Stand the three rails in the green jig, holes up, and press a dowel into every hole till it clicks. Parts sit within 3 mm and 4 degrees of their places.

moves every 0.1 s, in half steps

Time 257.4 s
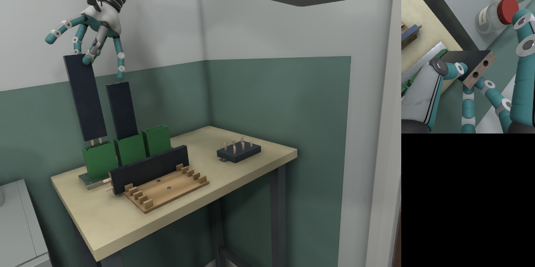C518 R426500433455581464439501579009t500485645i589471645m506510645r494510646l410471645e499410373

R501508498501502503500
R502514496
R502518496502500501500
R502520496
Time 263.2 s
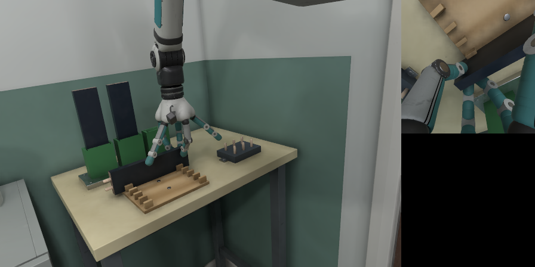C518 R479567431500600500440500580017t500485648i612463630m510514647r491514648l388464630e502420378

Rt500507495i497501503m497495496r503494496l504501504
Rt500509494i493502506m496493495r504493495l506502505
Ri493503506m496494496l506502505
R499492497t500509495i493502506m497494497r504493496l508502506
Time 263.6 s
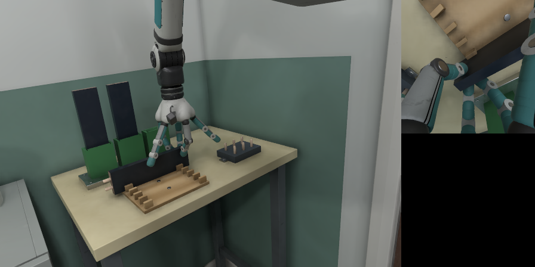C518 R479567431500600500440500580014t500485646i607465635m509513646r492513646l395466636e502420378

R494470493i494502505r503493497l504501503
R484444486i494502505l501500501
R472420476
R460408468
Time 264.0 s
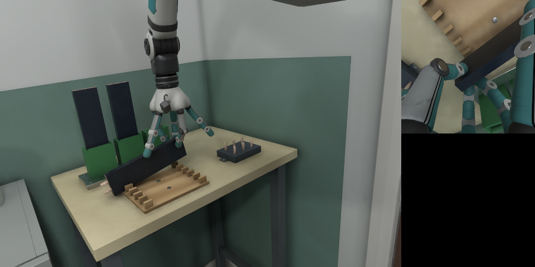C518 R475557428500600500440500580014t500485646i600467640m508513646r492512646l400467640e501412375

R450406461m499493497l500501500
R442412453
R436422448r500493497l501500500
R434432447l502500501
